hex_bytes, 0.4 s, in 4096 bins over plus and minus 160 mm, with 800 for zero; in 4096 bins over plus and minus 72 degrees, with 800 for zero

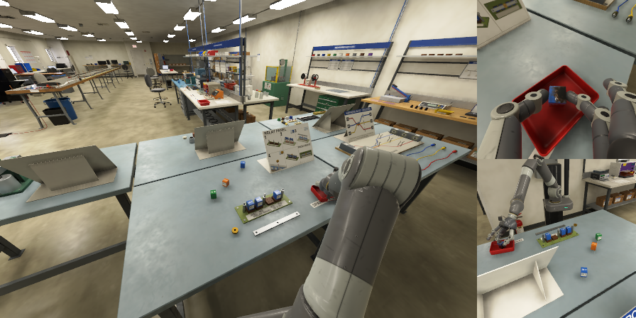R 525 646 691, 38 67 63, 86 0 -52, 30, tips 0 -26 175, 30 95 176, 0 27 178, -30 97 176. Base. Camera 697, 0 54 84, 100 0 0

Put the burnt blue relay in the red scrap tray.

A0B6ED61C80B8017F7A7380075980480091875D800875804800916750800800800
